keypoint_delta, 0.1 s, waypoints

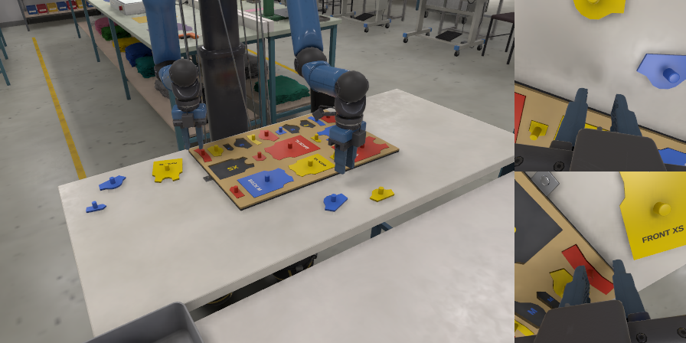R -217 567 1071, 0 100 1, -100 0 -2, 30. L 213 569 919, 0 100 0, -74 0 -67, 30. Base. Camera 630, -2 53 85, 100 4 0

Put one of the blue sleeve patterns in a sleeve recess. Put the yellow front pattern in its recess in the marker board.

R461500475498501499498500499 L480499460499500499499501499 B500500500
